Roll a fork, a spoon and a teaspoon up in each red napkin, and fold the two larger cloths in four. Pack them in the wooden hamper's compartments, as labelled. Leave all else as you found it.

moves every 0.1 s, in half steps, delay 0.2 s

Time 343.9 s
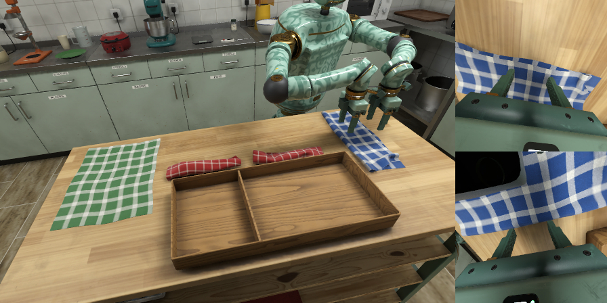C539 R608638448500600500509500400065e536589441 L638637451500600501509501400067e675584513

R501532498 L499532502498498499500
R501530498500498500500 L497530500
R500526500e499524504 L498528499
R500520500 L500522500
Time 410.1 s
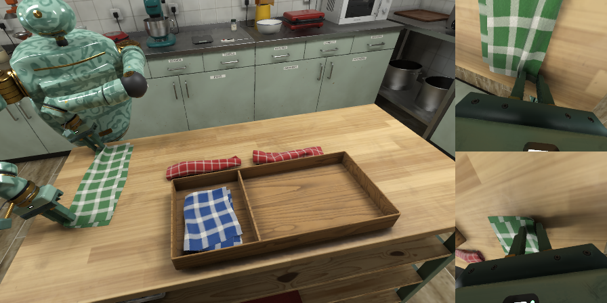C539 R371648359534594507407534487021e284589379 L358648446533594506407534487022e410585459

hold
R496496502499500504500 L496494499499500504500
R492490501497502510503 L491490499498500506500
R486486499498500513500 L486486499497500510500
R481484499498500513500 L481482499498500513500
R480480498498500513500 L478480499498500513500
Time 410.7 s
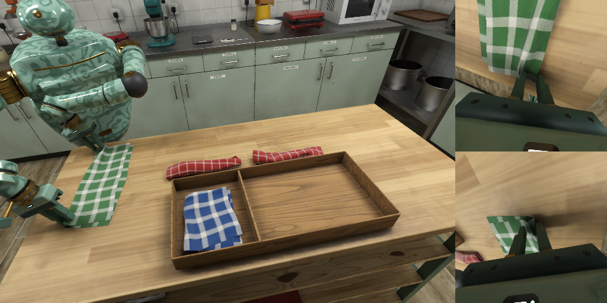C539 R370647359530595506406531487024e285588379 L357647446531595506406532487022e410585460

R478478499497500515500 L478480499498500513504
R481476499498500513500 L483478500498500513500
R488474499499500512505 L488474499496500512500
R493474500497500510500 L493472500497500510500
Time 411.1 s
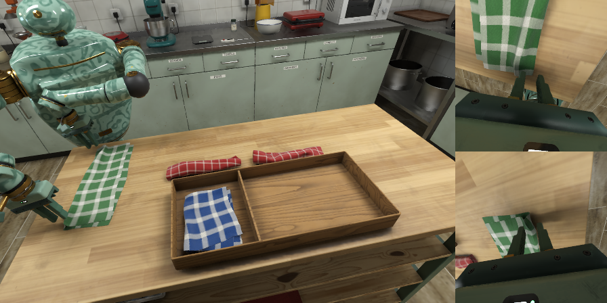C539 R365643358520598504403521487024e286584379 L353642446521598504403522486026e412586460

R494474501497500510500 L496474499499500509504
R497478500499500509500 L497480500500500507500
R499484502 L497486500499500504500
R499492502499500502500 L497492500
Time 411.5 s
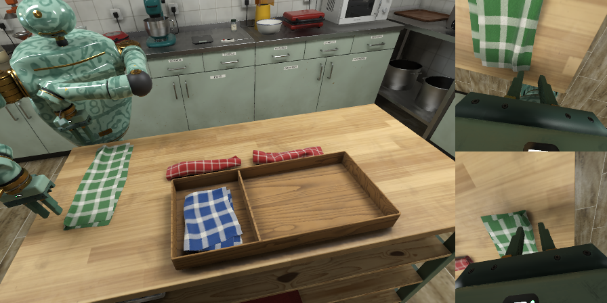C539 R363638358512599502402513487029e288580379 L351637445513599502402513486030e414584461

L499496502499500502500
hold
hold
hold
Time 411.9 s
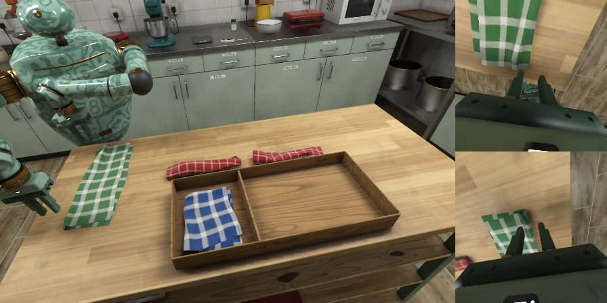C539 R363636358510599502401510487029e288578378 L350635445511599502402511486030e415584461

hold
R498496503499494502500 L504498501500494500500
R495494506499488502504 L511496498500488500503e509500504
R495492511500482500500 L517494497500482500500e517498507
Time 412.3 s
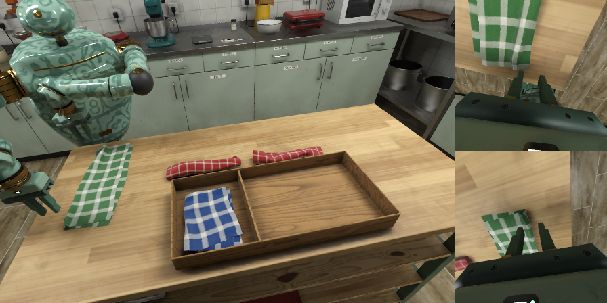C539 R363636358510599502402510486029e288578378 L351635445510599502402510485030e415584461

R493492513500478500500 L522492496499478502500
R491492516499474502500 L527490493499474502500
R492492519497470500505 L530492489497470500505
R493492520497470500500 L531492488497470500500
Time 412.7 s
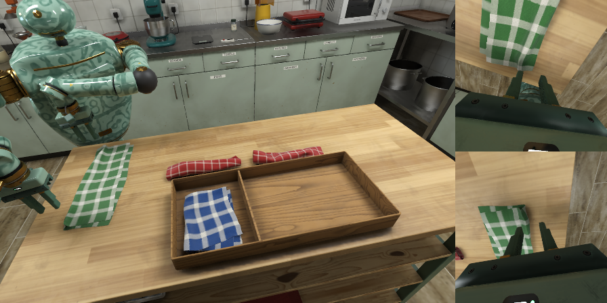C539 R362634360509600503405509471033e287578379 L355634444509600503405509471033e419583463

R492492521499470502503 L528494488499470502503
R492492524499470502500 L529494487500470500500
R492494524499470502500 L529496484498470499503
R492496524499470502500 L528496481497470500500
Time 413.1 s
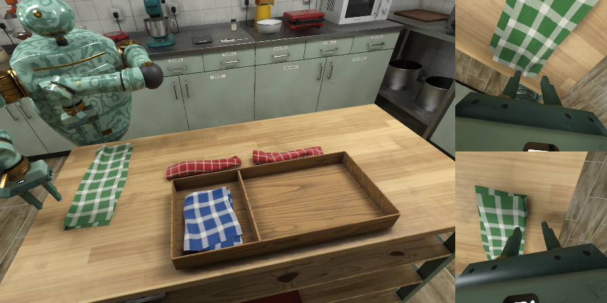C539 R360633365508600503414508450041e286578379 L362632441507600503414508450041e425580466

R492498524497470500505 L527496480499470502500
R494498525497470500500 L527498480499470502500e515502511
R493496527499470502503 L527498480497470500505
R493498530499470502500 L526498477497470500500
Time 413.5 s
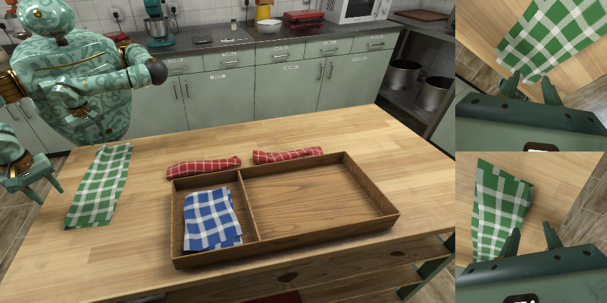C539 R359632370506600503428506431046e284578379 L368631437506600504428507431044e429578469

R495500528499470502503 L525500476497470500503
R495500528498470503500 L523500475497470500500
R495500531499470502500 L524500473499470502500
R498502533499470502500 L525502472499470502500
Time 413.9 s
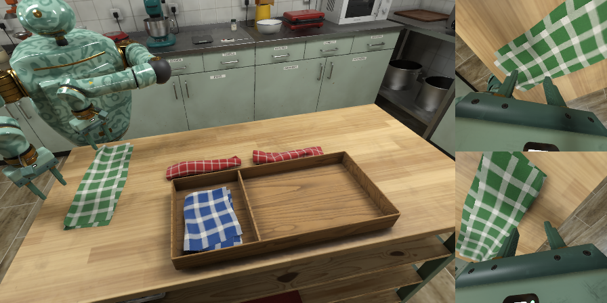C539 R358632376504600503445505416052e283579379 L374632432504600503446505416052e432578471

R501504533497470500505 L522504469497470500505
R504504535497470500500 L522504466497470500500
R508506537499470502503 L523506465497470500503
R509508539499470502500 L524508463497470500500
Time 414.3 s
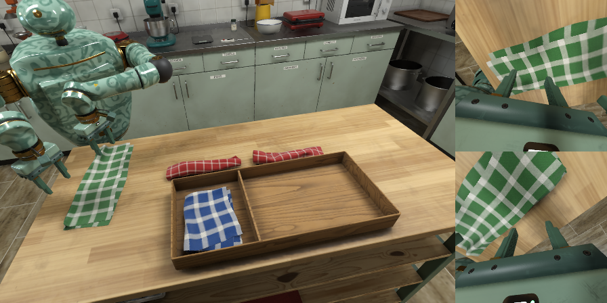C539 R357633383503600502466502406057e283580379 L380632425503600503467504406057e433577472

R511510540499470502500 L524510460499470502500
R513510544499470502500 L522512456499470502500
R513512544499470502504 L522512456497470500504
R512512541499472502500 L520510458497474500500
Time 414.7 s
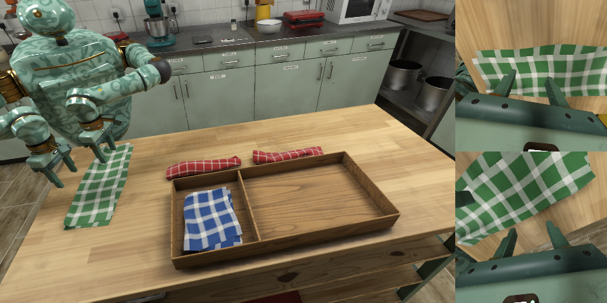C539 R360635391501600501489501401060e287581379 L385634416501600503489503401060e432578471

R511510535500476500500 L517510463497476500500
R511508530500482500500 L513508472497480500500
R506506522498486499500 L510506480497486500500
R503502512 L505502489
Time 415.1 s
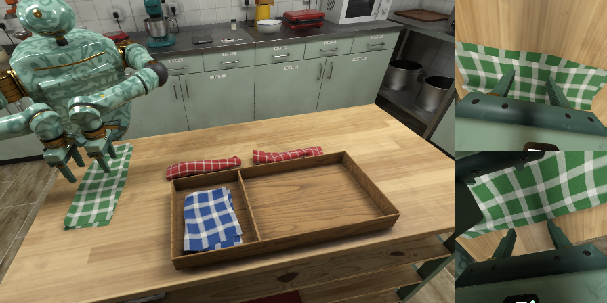C539 R363637400500600500509500400064e293583379 L389637408500600501509501400064e429580469

R500498503500498500500
R500498500
hold
hold
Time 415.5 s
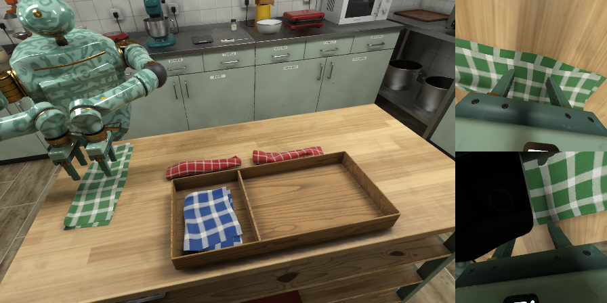C539 R363638402500600500514500401064e295584379 L390638406500600500514500401064e427580468

hold
R499506502 L500506500
R499514502 L500516500
R499524502 L499526502
R500532500 L499530502
R500534500 L499532502498498499500
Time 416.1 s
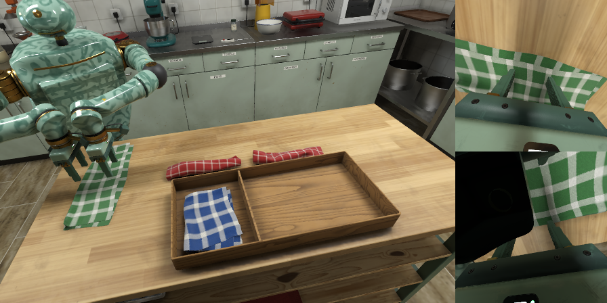C539 R363640402500600500514500401064e295585379 L390639405500600500514500401064e427581468

R499532502 L500532500
R499526502 L500526500
R499518502 L500518500
R498508499 L499510502
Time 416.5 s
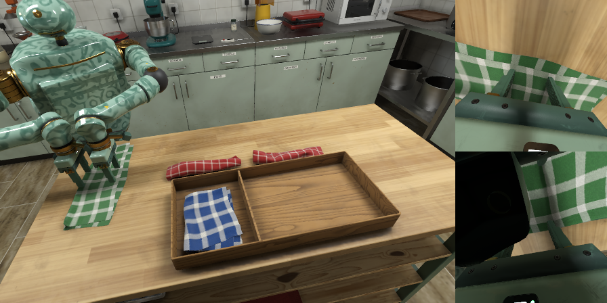C539 R363647402500600500514500401064e295589379 L390647405500600500514500401064e427586468

hold
R499500502
hold
hold
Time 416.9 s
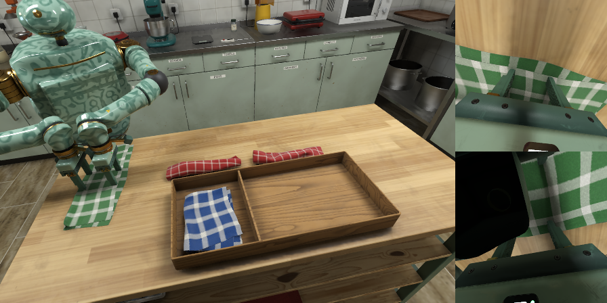C539 R363650402500600500514500401064e294591379 L390649405500600500514500401064e427588468

hold
R500500500 L499500502
R500504500 L499504502
R499506502 L500506500
R499506502 L500508500
hold
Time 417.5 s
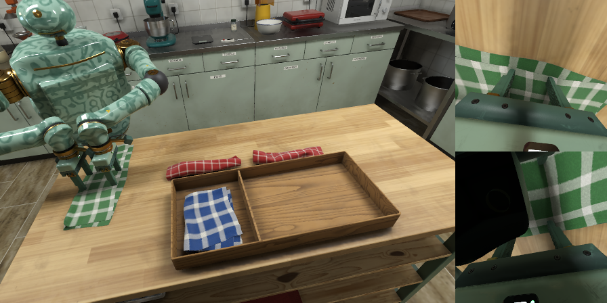C539 R363650402500600500514500401064e295591380 L390649405500600500514499401064e427588468

hold
R500508500
hold
R499506502 L500506500
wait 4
R500506500500500500494 L499506502502500501494
hold
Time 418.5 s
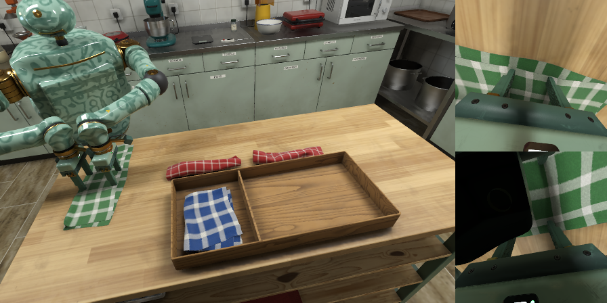C539 R363650402500600499514499401064e295591380 L390650405500600500514500401064e427588468

R499506502502500501490 L500508500
hold
R500508500500500500504 L500506500500500500495
hold
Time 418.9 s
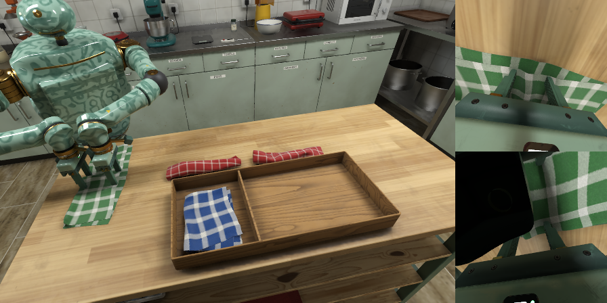C539 R363650402500600499514499401051e295591380 L390650405500600500515500401059e427588468

R499506502 L499508502
hold
R499506502502500501492 L500508500502500501493
L500506500
hold
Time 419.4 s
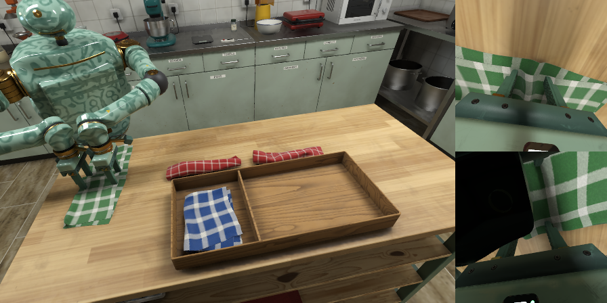C539 R363650402500600499514499401055e295591380 L390650405500600500515499401054e427588468

hold
R500508500500500500496 L500508503501500498495
hold
R499506502
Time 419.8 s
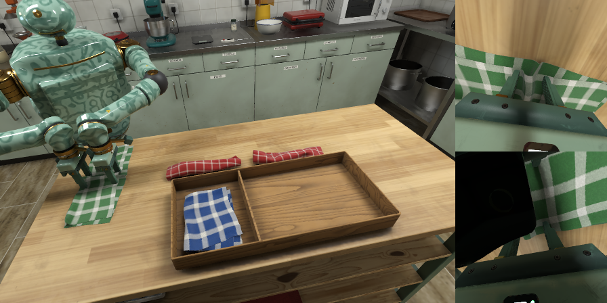C539 R363650402500600499514499401043e295591380 L390650405500600500515500401043e427588468

L500506500
R498506499502500501493 L500508500502500501494
hold
hold
R499508502500500500500
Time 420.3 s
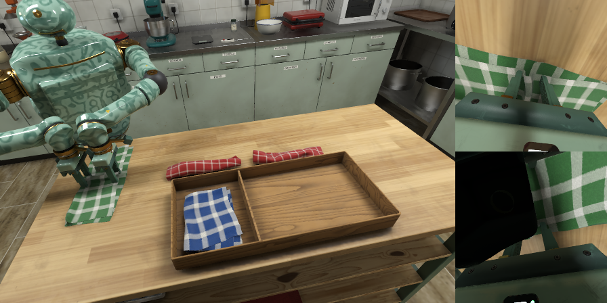C539 R363650402500600499514499401036e295591380 L390650405500600500515500401037e426588468

R499508502500500500495 L500506503500500500495
hold
R498506499 L500508500
hold
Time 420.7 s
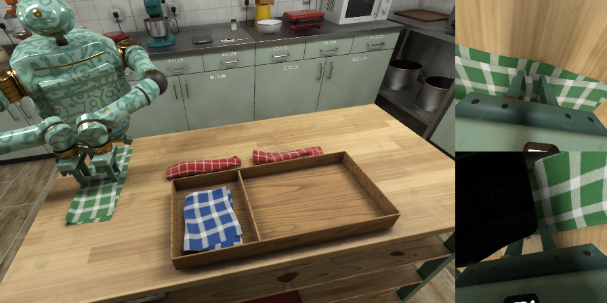C539 R363650402500600499514499401032e295591380 L390650406500600500515500401032e427588468

R500506500502500501494 L500508500502500501494
hold
R499508502500500500500
hold
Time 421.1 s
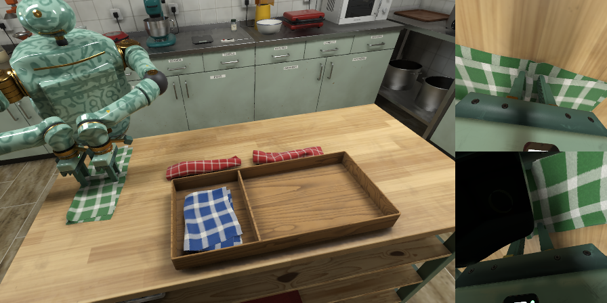C539 R363650402500600499514499401026e295591380 L390650405500600500515500401026e427588468

R499506502502500501494 L500508503500500500494
hold
hold
R499508502500500500500
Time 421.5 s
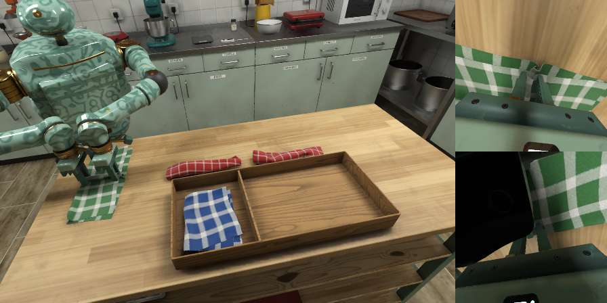C539 R363650402500600499514499401021e295591380 L390650406500600500515500401021e427588468

R499508502500500500494 L500506500503500500494
hold
R498506499 L502508501500500500500
L502508501
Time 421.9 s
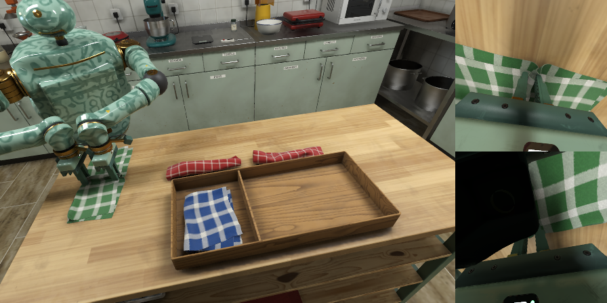C539 R363650402500600499514499401016e295591380 L390650405500600500515500401015e426588468

R500506500502500501494 L502508501500500500494
hold
R497508500 L502508501503500500494
L502508501503500500494
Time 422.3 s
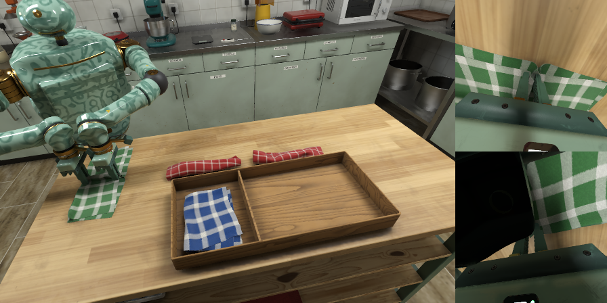C539 R363650402500600499514499401012e295591380 L390650405500600499515499401011e427588468

R498508499500500500494 L502508501500500500504
R498506499500500500494
R500500500 L500500500
hold
